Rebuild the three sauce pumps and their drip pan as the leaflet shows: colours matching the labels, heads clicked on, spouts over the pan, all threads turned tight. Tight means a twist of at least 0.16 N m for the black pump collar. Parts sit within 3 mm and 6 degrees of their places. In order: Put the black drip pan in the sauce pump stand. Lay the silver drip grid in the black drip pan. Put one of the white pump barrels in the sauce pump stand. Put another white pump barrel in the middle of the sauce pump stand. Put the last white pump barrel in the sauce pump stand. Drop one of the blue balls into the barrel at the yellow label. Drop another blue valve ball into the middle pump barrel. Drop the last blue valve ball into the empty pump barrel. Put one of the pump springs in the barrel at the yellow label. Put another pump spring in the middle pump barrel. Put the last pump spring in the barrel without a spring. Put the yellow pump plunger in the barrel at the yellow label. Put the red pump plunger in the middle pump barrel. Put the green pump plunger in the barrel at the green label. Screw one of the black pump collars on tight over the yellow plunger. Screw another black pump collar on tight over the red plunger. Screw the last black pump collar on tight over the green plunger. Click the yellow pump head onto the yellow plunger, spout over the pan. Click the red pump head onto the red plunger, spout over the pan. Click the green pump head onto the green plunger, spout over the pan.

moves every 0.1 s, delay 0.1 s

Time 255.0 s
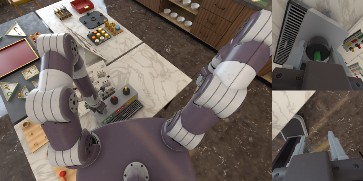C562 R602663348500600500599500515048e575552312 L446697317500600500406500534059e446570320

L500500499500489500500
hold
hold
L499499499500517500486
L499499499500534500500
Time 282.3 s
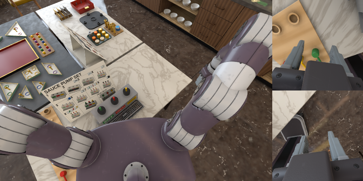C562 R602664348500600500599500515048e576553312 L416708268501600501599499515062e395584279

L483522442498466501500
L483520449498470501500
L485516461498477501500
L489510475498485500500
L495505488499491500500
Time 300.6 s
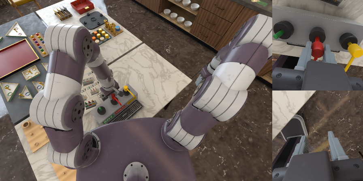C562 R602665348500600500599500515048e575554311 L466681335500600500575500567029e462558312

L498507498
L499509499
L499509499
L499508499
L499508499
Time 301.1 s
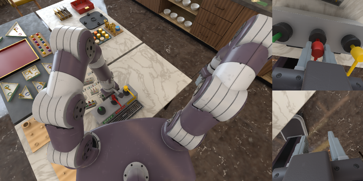C562 R602665348500600500599500515048e575554311 L466685335500600500575500566029e462561315

L499510498
L499511498
hold
hold
L499503499
L499500499
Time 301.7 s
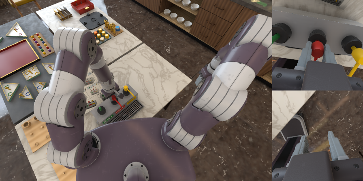C562 R601665348500600500599500515048e575554312 L466687336500600500575500566029e462563316

L499499499
hold
L499499498
hold
hold
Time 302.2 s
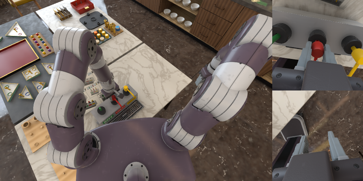C562 R602665348500600500599500515048e575554311 L466687335500600500575500566029e463563316

hold
L499500499500500500517
hold
hold
hold
L499495499
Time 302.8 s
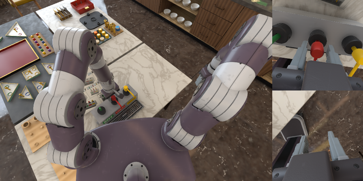C562 R602665348500600500599500515048e575554311 L466687335500600500575500566046e463563316

L499488499
L498482498
L497478497
L492482492
L484491487
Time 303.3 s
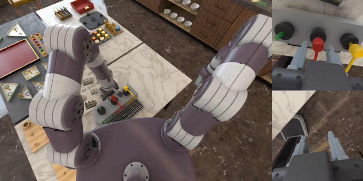C562 R602665348500600500599500515048e575554311 L465679334500600500575500566046e460555310

L475498480
L465500475
L459501473
L457505472
L457508473
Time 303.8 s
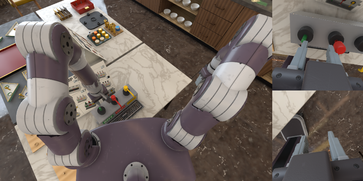C562 R602665348500600500599500515048e575554311 L450678324500600500575500566046e450553307

L458509473
L460510475
L465513478
L466518474500499501500
L463523468
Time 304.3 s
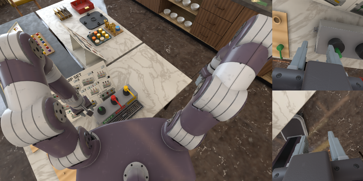C562 R602665348500600500599500515048e575554311 L426686308500600500575500566046e428561299

L463526461
L468528454500500501500
L478524457
L490516467
L497512475
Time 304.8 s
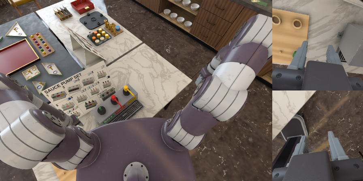C562 R602665348500600500599500515048e575554312 L412700287501600501575499567046e417573283

L499511477
L498511477
L499511479e498510484
L502510480e492509489
L504510479e491509489
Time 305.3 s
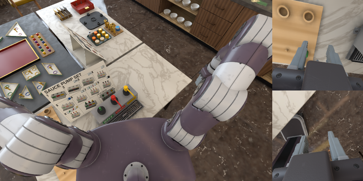C562 R602665348500600500599500515048e575554312 L411707275500600501575499567046e417580272

L504509481e493509488
L505509483e488509489
L506510483e487511488
L508513478e484515480
L513518469500499500500e478522465
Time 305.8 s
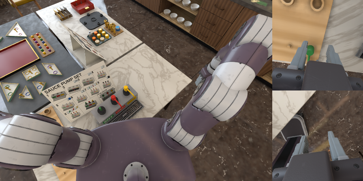C562 R602665348500600500599500515048e575554312 L414713263500600501575500567046e408588262

L514518469e480524460
Re499500499 L510512478e489518469
L506506488e495510483
L503502496
hold
